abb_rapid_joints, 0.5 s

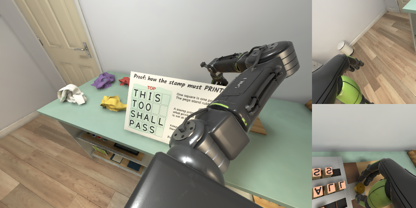R joints 43 124 -85 73 86 -59 88, 13 -826 59, 0 1 -100, -59 -81 0, 25, tips 14 26 124, 24 67 126, 5 65 126, -10 41 57, -22 41 52. L joints 90 52 -56 100 69 -97 40, 524 268 225, 0 0 -100, -100 0 0, 96, tips 15 12 123, 21 -106 124, 4 -106 125, -13 -107 122, -28 -104 102. Torso joints 307. Base. Head -60 40. Camera 62 -76 466, 38 -66 -65, -87 -50 0
T_ROB_R: MoveAbsJ [43.4,124.0,-85.3,73.3,85.5,-58.6,88.1], vmax, fine, tool0;
T_ROB_R: g_MoveTo 25.3;
T_ROB_R: Set_thumb [14.4,25.8,124.2];
T_ROB_R: Set_index [24.1,67.1,125.7];
T_ROB_R: Set_middle [5.5,65.1,125.7];
T_ROB_R: Set_ring [-9.9,40.6,57.2];
T_ROB_R: Set_little [-21.9,40.7,52.3];
T_ROB_L: MoveAbsJ [90.0,51.8,-55.8,100.0,69.1,-96.9,40.2], vmax, fine, tool0;
T_ROB_L: g_MoveTo 96.0;
T_ROB_L: Set_thumb [15.1,12.0,123.1];
T_ROB_L: Set_index [21.1,-105.7,124.2];
T_ROB_L: Set_middle [4.0,-106.2,125.3];
T_ROB_L: Set_ring [-12.5,-106.9,121.5];
T_ROB_L: Set_little [-28.1,-104.4,102.2];
Set_torso [307.4];
Set_base [0.0,0.0,0.0];
Set_head [-60.3,40.2];

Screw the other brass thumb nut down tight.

T_ROB_R: MoveAbsJ [62.7,132.0,-92.9,75.0,95.0,-39.6,31.7], vmax, fine, tool0;
T_ROB_R: g_MoveTo 31.4;
T_ROB_R: Set_thumb [14.4,23.8,124.2];
T_ROB_R: Set_index [24.1,70.1,125.7];
T_ROB_R: Set_middle [6.5,70.1,125.7];
T_ROB_R: Set_ring [-9.8,40.3,63.5];
T_ROB_R: Set_little [-21.4,39.8,58.4];
T_ROB_L: MoveAbsJ [90.0,51.7,-55.9,100.0,69.0,-97.0,40.3], vmax, fine, tool0;
Set_base [-0.1,0.0,0.0];
Set_head [-60.1,40.1];
